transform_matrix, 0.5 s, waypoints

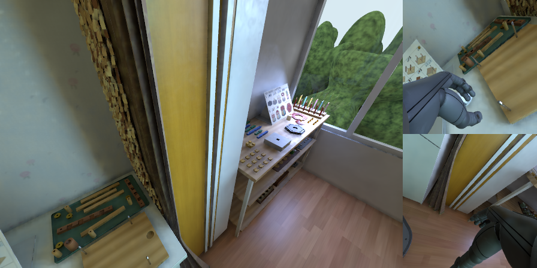R 222 -260 655, -9 -3 -100, 95 29 -10, 81, tips 13 -10 103, 18 89 104, 3 90 105, -11 90 102, -24 88 86. L 228 372 871, 0 0 -100, -70 -72 0, 28, tips 13 -19 104, 20 -59 105, 5 -59 105, -8 -34 55, -18 -32 50. Base. Head 0 34. Camera 139 0 1533, 82 0 -57, 0 -100 0
right matrix: -0.295 0.951 -0.093 0.222 0.955 0.294 -0.031 -0.260 -0.002 -0.097 -0.995 0.655; gripper: 0.081; thumb: 0.013 -0.010 0.103; index: 0.018 0.089 0.104; middle: 0.003 0.090 0.105; ring: -0.011 0.090 0.102; little: -0.024 0.088 0.086
left matrix: 0.717 -0.697 -0.001 0.228 -0.697 -0.717 0.003 0.372 -0.003 -0.001 -1.000 0.871; gripper: 0.028; thumb: 0.013 -0.019 0.104; index: 0.020 -0.059 0.105; middle: 0.005 -0.059 0.105; ring: -0.008 -0.034 0.055; little: -0.018 -0.032 0.050
base: 0.000 0.000 0.000
head: -0.002 0.600

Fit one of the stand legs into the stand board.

right matrix: -0.288 0.953 -0.090 0.222 0.957 0.287 -0.026 -0.260 0.001 -0.094 -0.996 0.656
left matrix: 0.716 -0.698 0.007 0.228 -0.698 -0.716 0.003 0.372 0.003 -0.007 -1.000 0.871; middle: 0.005 -0.060 0.105; little: -0.017 -0.033 0.051
base: 0.070 0.025 -0.044
head: -0.005 0.599
